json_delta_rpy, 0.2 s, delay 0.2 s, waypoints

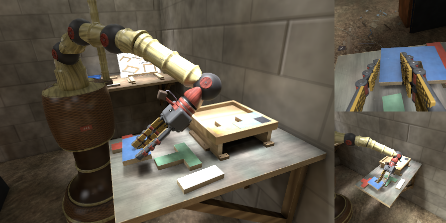R 724 134 79, -21 -75 -62, -96 27 -1, 43. Camera 1201 -7 411, -82 41 -40, 47 88 -6

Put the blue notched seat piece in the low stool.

{"arm": {"position": {"x": -9.2, "y": 50.4, "z": 65.8}, "rotation": {"roll": 19.2, "pitch": -5.1, "yaw": -24.9}, "grip": 0.25}}
